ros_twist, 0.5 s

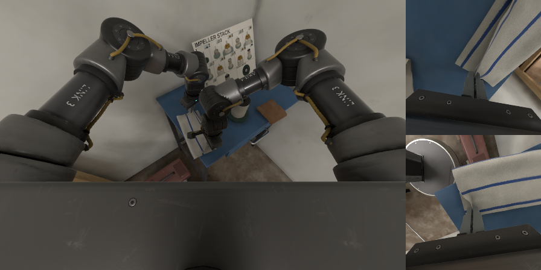R 385 -32 843, 5 3 -100, 90 44 6, 2. L 589 65 843, 7 14 -99, -71 70 5, 2. Base. Head 0 62. Camera 115 0 1440, 47 0 -88, 0 -100 0

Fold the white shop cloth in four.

right_twist: {linear: {x: 0.004, y: -0.008, z: -0.031}, angular: {x: 0.00, y: 0.00, z: -0.06}}
right_gripper: {position: 0.017}
left_twist: {linear: {x: 0.014, y: -0.032, z: -0.031}, angular: {x: 0.09, y: 0.07, z: -0.09}}
left_gripper: {position: 0.000}
cmd_vel: {linear: {x: 0.000, y: 0.000}, angular: {z: 0.000}}
head: {pan: 0.00, tilt: 0.00}
